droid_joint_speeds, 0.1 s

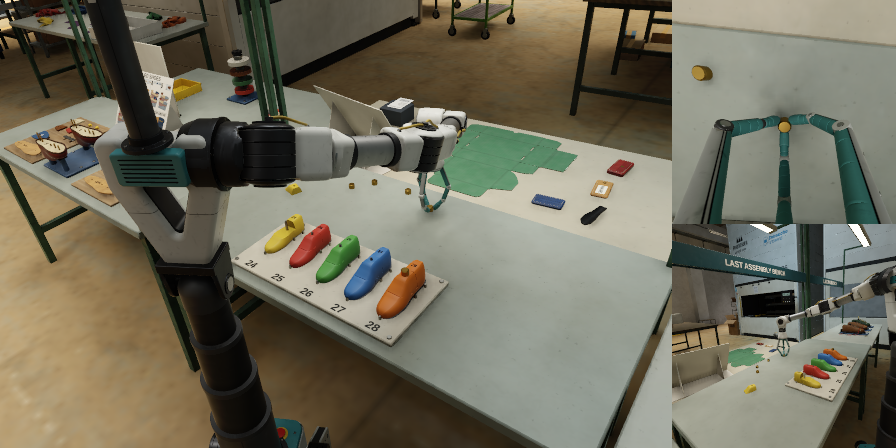R joints 63 46 -70 39 -103 76 -44, 634 -481 25, 0 0 -100, -82 -58 0, 16, tips 0 -13 199, 13 7 199, -13 8 199. Torso joints 493. Base. Camera -789 -514 954, 80 19 -57, 17 -98 -10

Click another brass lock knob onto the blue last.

[0.00, 0.71, 0.01, 1.45, 0.05, 0.32, 0.75, 1.00, 0.000, 0.000, 0.000, 0.000, 0.000, 0.000, 0.000, 0.000, 0.000, 0.000, 0.000, 0.000, 0.00]
